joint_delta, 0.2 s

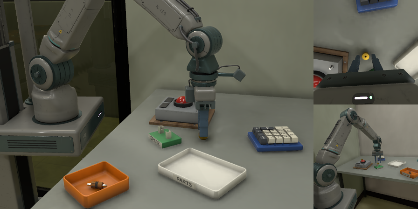R joints 23 32 -5 93 4 54 -33, 545 -244 29, 0 0 -100, 6 -100 0, 35. Torso joints 334. Camera 511 -1092 396, -9 94 -33, 100 9 -3

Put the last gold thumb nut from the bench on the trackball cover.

R500505501506501488500500
